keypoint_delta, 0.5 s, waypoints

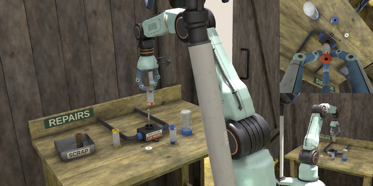R 17 369 1321, 1 100 -1, -76 1 -66, 24, tips 0 -21 146, 17 10 145, -17 9 145. Base. Camera 1426, -2 28 96, 100 7 0

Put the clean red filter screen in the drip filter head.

R489512497483501494510501508t500516492i480490488m519488489 B500500500
